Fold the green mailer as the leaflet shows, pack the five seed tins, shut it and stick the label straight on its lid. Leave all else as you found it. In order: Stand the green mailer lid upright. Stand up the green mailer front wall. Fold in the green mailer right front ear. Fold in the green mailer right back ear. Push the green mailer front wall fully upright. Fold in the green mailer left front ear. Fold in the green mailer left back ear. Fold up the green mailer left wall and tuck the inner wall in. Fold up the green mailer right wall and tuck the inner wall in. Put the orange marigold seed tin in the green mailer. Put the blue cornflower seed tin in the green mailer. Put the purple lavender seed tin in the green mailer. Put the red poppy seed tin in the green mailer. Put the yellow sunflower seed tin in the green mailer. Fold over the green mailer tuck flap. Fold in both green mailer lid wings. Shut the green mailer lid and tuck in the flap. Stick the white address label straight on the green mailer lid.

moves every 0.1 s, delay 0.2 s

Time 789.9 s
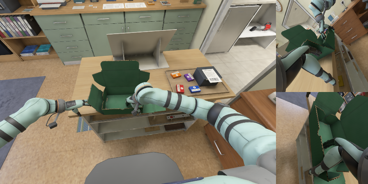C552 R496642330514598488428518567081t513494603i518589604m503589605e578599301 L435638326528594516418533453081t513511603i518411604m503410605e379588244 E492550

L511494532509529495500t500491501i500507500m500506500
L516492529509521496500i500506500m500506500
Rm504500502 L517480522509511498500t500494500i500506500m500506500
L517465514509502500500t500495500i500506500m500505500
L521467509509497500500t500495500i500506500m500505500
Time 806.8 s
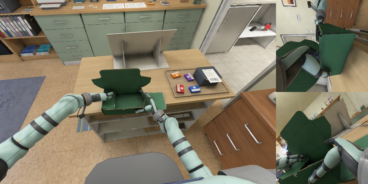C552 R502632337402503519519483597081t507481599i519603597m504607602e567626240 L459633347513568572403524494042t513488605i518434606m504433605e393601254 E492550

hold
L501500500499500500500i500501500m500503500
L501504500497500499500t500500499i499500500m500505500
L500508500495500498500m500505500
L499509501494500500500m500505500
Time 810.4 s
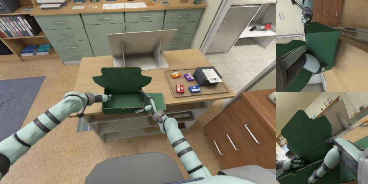C552 R502632337402502519519483597081t507481599i519603597m504606603e567626239 L455638348496571570400502492008t512470603i518449605m503450606e394600257 E492550

Rm499501498 L501509500t503486495i500507497
Rm498505495 L501509500t503487496i500506498m501509496
Rm496505495 L501511500t504488496m501509496
Rt499500500m492504495 L500512500t503488496i500506498m501507497
Rm490498499 L500512500t503488496m501505498
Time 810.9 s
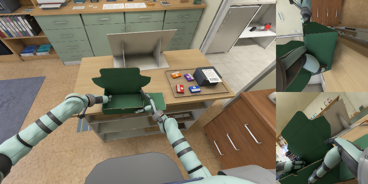C552 R502633337402502519519484597081t507481599i519603597m507611598e566626240 L455641348496571571400502492007t511471603i517451604m503452605e395601257 E492550

Rm490492503 Lt504489496i500503499
Rm490490506 Lt504489497
Rm490494505 Li500501500
R500500502500500500500m490494505 L500500502500500500500
Rm490494505
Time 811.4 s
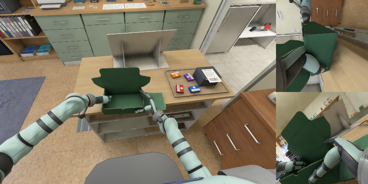C552 R501633337402502519519484597081t506481599i519603597m505607600e566626240 L455642348495572569400501491005t509472603i518454603m503454604e395601258 E492550

Rm491493504
Rm492495502
Rm492498499 Lt503490497
R501503500497500501500m497503498 L500503500
R501506500495500502500m499503498 L500509501503501500500
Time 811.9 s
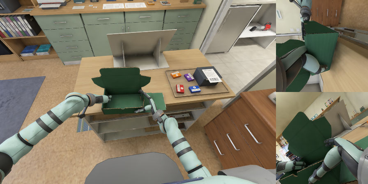C552 R502632337402503519519482597081t506481599i519603597m502604604e566626240 L455641348495573568400501491005t510471603i518453604m503453605e395601258 E492550

R501507500493501503500m499503497 L499513501504502500500
R500506501t499500500m496502498 Lt504489497
Rm495500500
L499512501
hold
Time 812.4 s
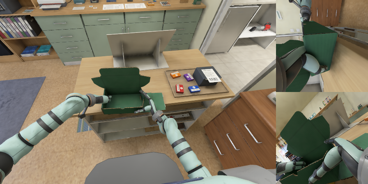C552 R501633337402501520519486597081t505482600i519603597m510610599e566626240 L455642349495572569400501491005t509472604i518454603m503454604e395601259 E492550

Rt499499499
R499500502500500500500t497500499 L499500502500500500500
Rm496499501
Rt498501500 Lt504490497
Rt500501501 Lt504489497i500504499m500506498
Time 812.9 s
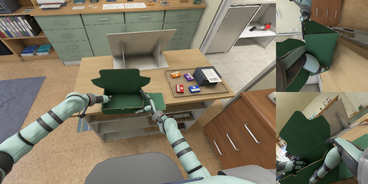C552 R501633336402502520519484597081t503481598i519603597m509610599e566626239 L455642348494574567401501490005t510471604i518453604m503453605e395601258 E492550

hold
Rt499500500 L500502500t503489497
R500501501498500501500 L500506499503501499500
R501502501497499501500t498500499 L499510498504502499500
L499511498503502500500t504487496i499502499
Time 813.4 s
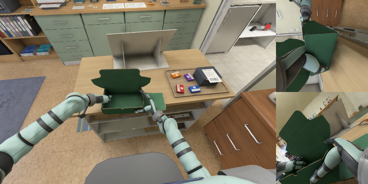C552 R501633337402502520520485597081t502482599i519603597m510610599e566626239 L455642348495572569400502491005t510472604i518454604m503454605e395601257 E492550

Rm497500500
hold
hold
Rt501500500
Rm496499501
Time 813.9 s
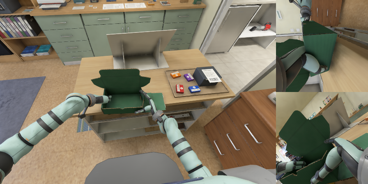C552 R501633337402502519519486597081t501482598i520603597m511610599e567626240 L455642348495573569400502491005t509472604i517454603m503454605e395601258 E492550

R499500501500500500500t501499500 L499500501500500500500
Rt502499500
Rt502498500
Rt502499500
Rt500500501
Rt501500500 L500502500
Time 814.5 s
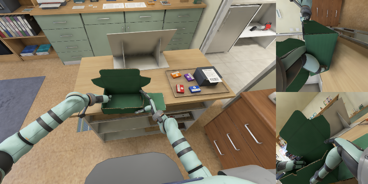C552 R502633336402502519519485597081t504480598i520603597m511610599e567626239 L455642348494573568400501490005t509471604i517453604m503453605e395601258 E492550

R500501501498500501500 L500506499503501499500
Rt500497499 L500510498505502500500
L499510498
Rt499500500
L499510498
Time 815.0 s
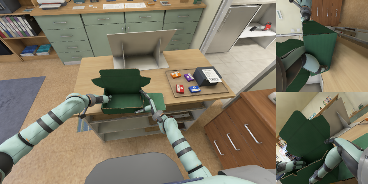C552 R501633337402502519519486597081t505482599i520603597m511610599e566626240 L455642349495571570400502491005t509472604i517454603m503454605e395601258 E492550

hold
R500500501 L499509498t503491498m501503499
R500496500 L499503498t501497500i500501500m500501500
R500491499 L499498498t500501500i500499500m500499500
R502482497 L499494499t500501500i500499500
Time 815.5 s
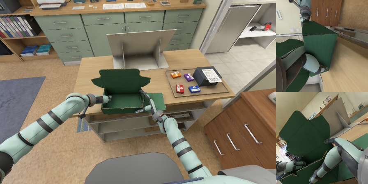C552 R502633336402502519519486597081t504481599i519603597m510610600e567626240 L455642348495572569400501491006t509472604i517454604m503453606e395601258 E492550

R508476494 L500490498504501499500t500502500i500498500m500498500
R526478491 L501485496t500502500i500497500m500497500
R541484489502500498500 L501482495501501500500t501506500i500493501m500491500
R540494486508501490500 L501481494497501500500t502511500i500486502m500486500
R532504484514501481500 L501480493493500499500t503515500i500481502m500487500
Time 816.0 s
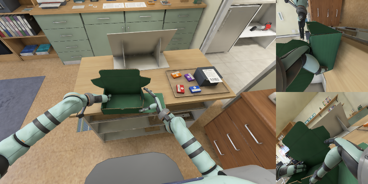C552 R512623333402503519519486597081t504481599i519603597m507609600e584622237 L455637347496571571400502492014t509476604i517450604m503449605e393599256 E492550

R525511483518501475500 L501478491490500499500t503517500i501479501m500486500
R520514481521501472500 L502476490488500499500t502518500i501480500m500483500
R518516480521501471500e490497472 L505478490486501499500t501518500i500481499m500481500
R518517480521501471500e489496473 L509481491484501499500t500516498i500486498m501480499
R519518480521501472500e485496473 L512486493483501499500t500510498i500492498
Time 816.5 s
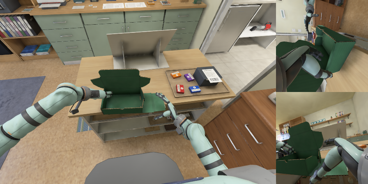C552 R527631324413539529505448585081t504481599i519603597m507609600e585620223 L457626342498583556400502493067t512501605i518419606m503424606e388590262 E492550

R519517480521502472500e489494474 L515490494484502499500
R517517480521502471500e493492476 L517494495484502499500
R515521481519501472500e494492479 L517497496484501499500
R511529485515501478500e492496488 L516500497484501499500
R505536491511500485500e490502497 L515505498486502499500
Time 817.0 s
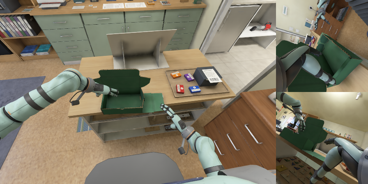C552 R537643314443563553471425559081t504481599i519603597m507609600e579616209 L464622338500596528400502494081t512510603i518414605m504411605e392583274 E492550

R498539497506500492500e488506507 L515512499492501499500
R494534501e488508511 L514518499
R496519501 L511522500
L508523500
L506520500
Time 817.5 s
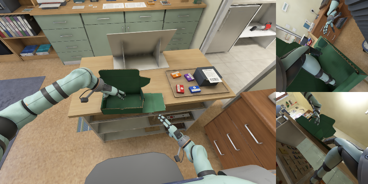C552 R537660313452564560461423551081t504481599i519603597m507609600e572619211 L472630337502599515400503495081t512511603i518414605m504411605e399586279 E492550

L504519500
R500499499 L503517500
L501515500
L500512499
L500509499
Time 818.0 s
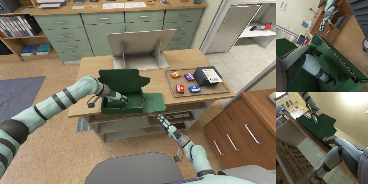C552 R537660313452565560461424551081t504481599i519603597m507609600e573619211 L474641338502599515400503495081t512511603i518414605m504411605e404592278 E492550

L500508499
L501507499
L500506499
Lt501499501i500496499m500499501
Lt502498501m500499501
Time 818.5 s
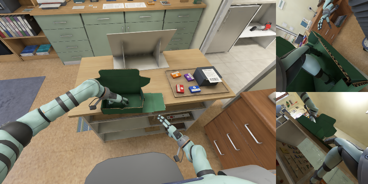C552 R537660313452564560461424551081t504481599i519603597m507609600e572619212 L474645339502599516400503495081t511512603i517414605m503411605e405593278 E492550

Li501495498
Lm500499501
Lt503498501
R500499501 L500505499499500501500i500501501
R500500502
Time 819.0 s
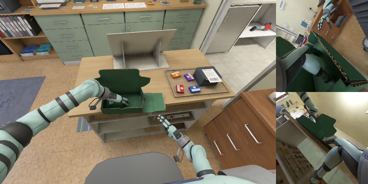C552 R537660313452564560461424551081t504481599i519603597m507609600e573619212 L474644339502599516400503495081t511512603i518409603m503411605e405593278 E492550

Lt504497501m501498501
hold
hold
R500499502t503503502i500498502m499496502 L500506500m501498500
R497500509t509508504i499486507m496483505 Lt504497501
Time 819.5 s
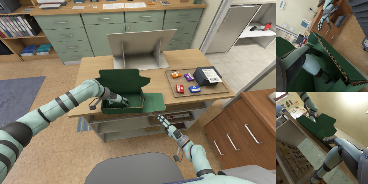C552 R537660313452565560461424551081t504481599i519603597m507609600e573619212 L474644339502599516400503495081t512511603i518412604m503411606e405593278 E492550

R494501517500500499500t508508504m496484505 L500507500
R492500524m497486503e501506520 Lt504496501
R492497525e509505521 Lm501497500
R496488516m500497500e514501512
R501480508500499500500e519497504 L500507499t504495501
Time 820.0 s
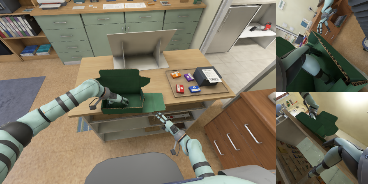C552 R534661323453565560460424551081t512489603i518588605m503591605e574622221 L474645339502599516400503495081t512512603i518412604m504411605e405593278 E492550

R500475506499491498500e535495513 Li500498499
R495475509496481496500e554491534
R493477516493473493500 Lt505495501
R494479522491467489500
R496480527491465485500 Lt506494501
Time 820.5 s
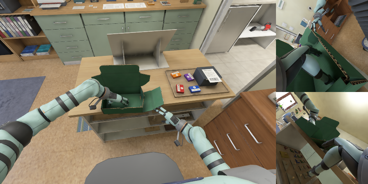C552 R531649328444571543443429543081t513490603i518587605m503589605e597617236 L474644339501599516400502495081t512511603i518412604m503410605e405593278 E492550

R498479529493468484500 Lt505495501
R500485519496480490500 Lm501499501
R501493507498493496500
Rm500502499 Lt504495501i500497499
Lm500499501
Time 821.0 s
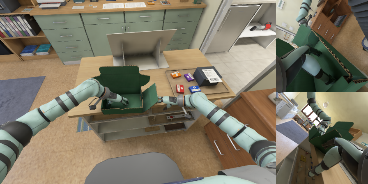C552 R531642336448585511417447518081t513490603i518588605m504588605e609604268 L474644338501599515400502495081t514511603i518412605m504410605e405593278 E492550

R500498500m500503499 Lt504496501
Rm500503500 Li500499500
Rm500503500 Li500501501
Rm500503500
hold
Rt500502501i500499501m500502500
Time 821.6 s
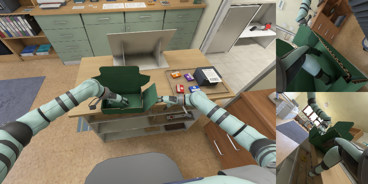C552 R531642336448585511417447518081t513490603i518588605m503589605e609603269 L474644339502599516400502496081t513511602i518410604m504410605e405593278 E492550

R495493507501493496500t500510502i500495501m500495500 Lt503495501
R488485519503484489500t500509501 Lm500499500
R483483522505484489500i500495500
R479485519507490494500t500503500i500496500m500496500
R478478513508496498500t500504500i500497500m500496500
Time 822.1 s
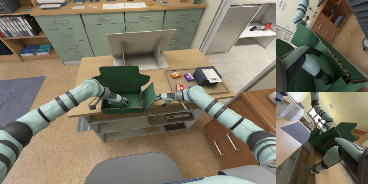C552 R527638342455589507411455504073t513498605i518583606m504584606e605598282 L474644339502599516400502495081t513511602i518412605m503410605e404593278 E492550

R479463508508501500500t500505500i500496500m500498499
R474463505508503500500i500496500m500499498 Li501497499
R466474504509504501500t500505500m499500499 Lt498502501m503494502
R504507498498499500500t500505500i500496500m499500499 L498500500500500500500t497497501i503502499m503500502
R518514496494497498500t500505500i500497500m500496500 Lm504505502
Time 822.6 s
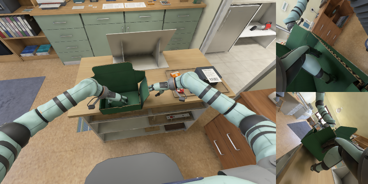C552 R517626348458589519409458495051t513504605i518576606m504559605e601596289 L473642339506598517400507495081t516507603i516411604m500413604e402594277 E492550

R507504498t500504500i500497500m500494500 Li500506500
Rt500505500i500496500m500495500 Li500503501m500503500
Rt500505500m500495500
Rt500505500i500496500m500495500 Lm499501499
Rt500505500i500496500m500495500 Lt500501500
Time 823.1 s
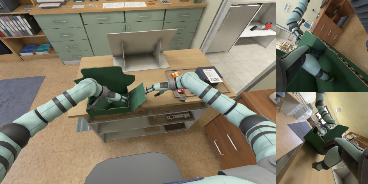C552 R520629346458590514409458495041t513510605i518571606m503556605e604596286 L474642338506598517400507495075t513504604i518417605m504416606e403593275 E492550

Rt500505500i500496500m500495500
Rt500505500i500495500m500495500
Rt500505500i500495500m500494500
Rt500505500i500494500m500494500
Rt500505500i500494500m500494500
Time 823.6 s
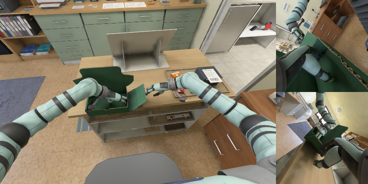C552 R520629346458590514409458495026t513518605i518565606m503548606e604596286 L474642339506598517400507495075t513505604i518417605m503417605e403593276 E492550

Rt500505500i500494500
Rt500505500i500494500
Rt500505500i500493500
Rt500505500i500493500
Rt500506500i500493500
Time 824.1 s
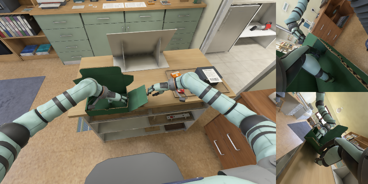C552 R520629346458590514409458495011t513525605i518556606m503542606e604596286 L474642339506598517400507495075t513505604i518417605m503417605e403593276 E492550

Rt500506500i500493500
Rt500501500i500499500m500508500 L499498499t500501500i499498500m500498500
R501501501501500500500t500493500i500507500m500509499 L495494500t500506499i499495499m500493500
R503505503502499500500t500487500i500514500m500520501 L489490501i500495499
R503507504503499500500t500483500i500516500m500520500 L483491503501499501500i500496499
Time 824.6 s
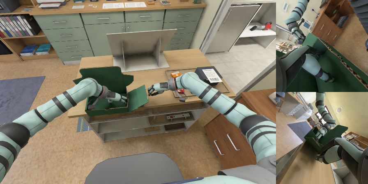C552 R520630346458590515409458495003t513531605i518548606m503545605e604596286 L473641339506598517400507495077t513505604i518416605m503416605e402592276 E492550

R503506504503500500500t500481500i500518500m500521500 L480495505502498502500
R503505504503500500500t500484499i500516499m500515499 L479497506503497502500
R502505503503499501500m500512499 L479498507504497503500
R502504503 L481499507503498503500
R502504503502500500500 L483500506503498502500
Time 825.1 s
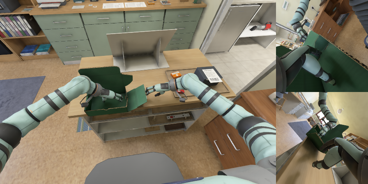C552 R522633349457589518410458492052t513507605i518572606m503572605e602598285 L463639342502598520400504491081t513511603i518411604m503410605e398590274 E492550

R502504503t500499500m500500501 L485502504502498502500
R502503502502500500500 L487504502
R502502501m500498500 L491506500501499501500
R502502501502500500500 L495507499
R501501501 L497508499
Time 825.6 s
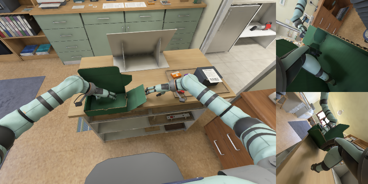C552 R523636351457588521410458490059t513504604i518575605m503576606e600600285 L455641345498597524401501489081t513511603i518411604m503410605e396590272 E492550

R501501501 L499509499
L500505499497500500500
L500501500494500499500
R496496499 L500501500492500499500
R491492499 L500501500490500499500i501500500
